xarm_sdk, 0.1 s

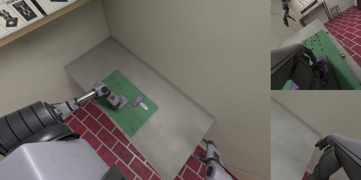R 429 -318 130, 0 0 -100, 100 0 0, 96, tips 15 -12 123, 26 105 124, 5 106 125, -16 106 122, -40 102 103. L 237 312 28, -5 -6 -100, -15 99 -5, 6, tips 16 -32 107, 22 -62 110, 5 -43 74, -11 -40 66, -27 -38 59. Base. Head 45 68. Camera 201 41 889, 27 27 -92, 70 -71 0
right.set_servo_cartesian([428.6, -317.8, 130.3, -179.8, 0.0, 89.9])
right.set_gripper_position(850)
right.move_thumb(15.0, -12.0, 123.1)
right.move_index(25.9, 105.5, 124.4)
right.move_middle(5.0, 106.2, 125.3)
right.move_ring(-16.1, 106.2, 121.7)
right.move_little(-39.7, 102.0, 103.2)
left.set_servo_cartesian([236.7, 312.1, 28.2, -177.2, -3.1, -171.4])
left.set_gripper_position(53)
left.move_thumb(16.2, -31.9, 106.6)
left.move_index(22.3, -62.2, 109.8)
left.move_middle(5.0, -43.5, 74.1)
left.move_ring(-11.3, -40.1, 65.6)
left.move_little(-27.1, -37.7, 59.2)
base.move(0.0, 0.0, 0.0)
head.move(44.5, 67.6)

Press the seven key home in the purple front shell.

right.set_servo_cartesian([428.3, -318.9, 130.8, -179.8, 0.1, 89.9])
right.move_thumb(15.0, -11.9, 123.1)
right.move_index(25.9, 105.4, 124.4)
right.move_ring(-16.1, 106.2, 121.8)
left.set_servo_cartesian([235.3, 310.6, 38.2, -176.9, -3.2, -171.4])
left.set_gripper_position(68)
left.move_thumb(15.2, -29.9, 110.5)
left.move_index(21.7, -61.6, 109.7)
left.move_middle(5.0, -43.5, 74.3)
left.move_ring(-11.5, -40.2, 65.3)
left.move_little(-27.2, -37.7, 59.0)
base.move(0.0, 0.2, 0.0)
